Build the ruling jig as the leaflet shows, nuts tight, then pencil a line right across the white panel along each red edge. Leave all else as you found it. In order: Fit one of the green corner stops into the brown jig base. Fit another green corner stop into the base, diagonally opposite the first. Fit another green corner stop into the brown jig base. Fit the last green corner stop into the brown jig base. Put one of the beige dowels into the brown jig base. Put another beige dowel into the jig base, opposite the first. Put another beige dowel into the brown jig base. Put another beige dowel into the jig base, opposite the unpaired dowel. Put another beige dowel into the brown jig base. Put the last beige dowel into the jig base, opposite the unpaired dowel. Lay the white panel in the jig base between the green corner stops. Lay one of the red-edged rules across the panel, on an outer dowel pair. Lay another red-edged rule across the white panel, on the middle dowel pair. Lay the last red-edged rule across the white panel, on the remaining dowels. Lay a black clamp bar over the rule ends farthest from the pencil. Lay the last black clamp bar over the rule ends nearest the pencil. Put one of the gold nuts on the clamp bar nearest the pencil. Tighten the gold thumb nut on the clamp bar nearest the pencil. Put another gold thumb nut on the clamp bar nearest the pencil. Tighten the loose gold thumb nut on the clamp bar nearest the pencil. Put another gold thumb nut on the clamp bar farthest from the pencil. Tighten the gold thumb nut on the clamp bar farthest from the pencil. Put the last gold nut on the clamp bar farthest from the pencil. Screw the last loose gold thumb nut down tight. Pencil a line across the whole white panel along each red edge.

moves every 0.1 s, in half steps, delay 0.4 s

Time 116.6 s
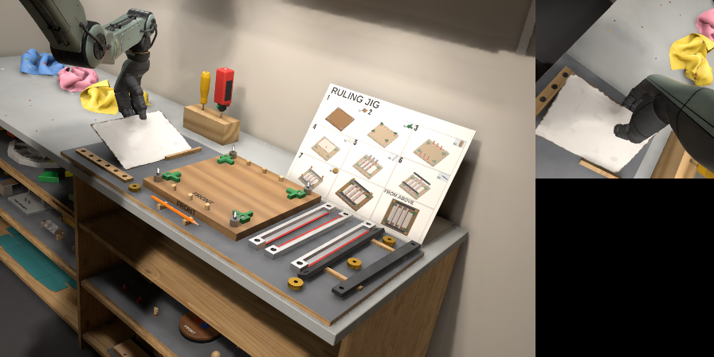C525 R421638632541583463437555555030t520532649i527580650m505581650r484581645e404571555

R524468479506500510500t499505500i500500499m500495500
R521476483504502507500t500505500m500495500
R518480486503502505500t500505500m500494500
R513486489501500502500t500505499m500494499
R510490492501500502500t500505499m500494499
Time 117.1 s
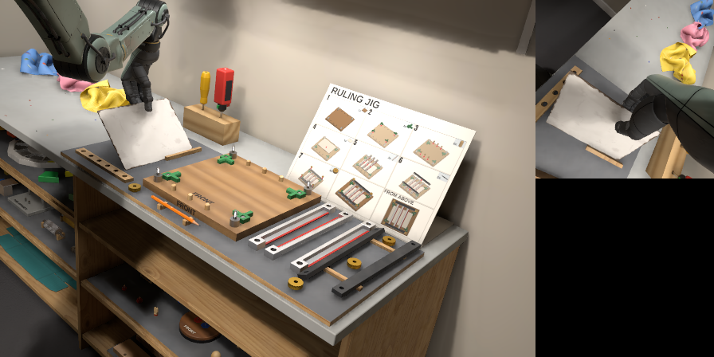C525 R427627626535589470433546559014t520539649i527572651m505573650r484582645e408577548

R505496495t500504500m500498500
Rt501505498i500497499m500498499r500499500
Rt502516494i500491497m500495497r500498500
Rt503526488i499485495m501491495r500496499
Rt503526488i499487495m501489494r500496499
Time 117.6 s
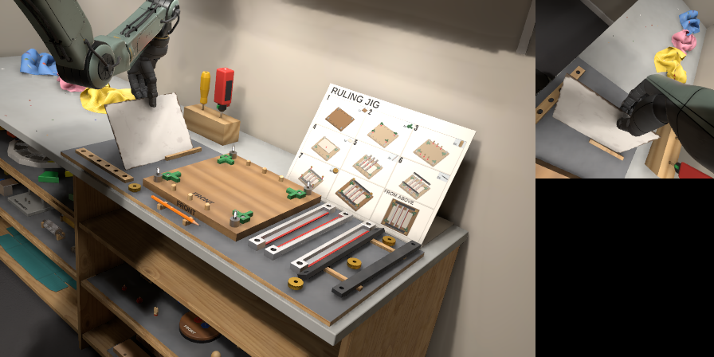C525 R431622623530592474432540561004t519546649i527573650m505566650r484582645e411579544

Rm501488494r500496499
R500498498
Rr500498500
Rr500498500
hold
